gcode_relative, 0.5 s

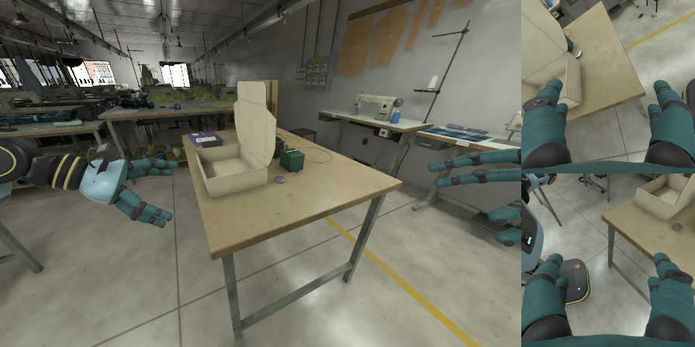R 375 -298 241, 18 79 -59, 98 -21 1, 112, tips 19 -66 131, 19 66 131, -19 66 131, -19 -66 131. L 454 233 175, 46 -70 -54, -87 -24 -43, 112, tips 19 66 131, 19 -66 131, -19 -66 131, -19 66 131. Base. Camera 143 4 395, 88 5 -48, 5 -100 0

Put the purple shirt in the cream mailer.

T1 G91 G1 X0.0 Y0.5 Z49.5
T2 G91 G1 X0.0 Y0.3 Z49.2
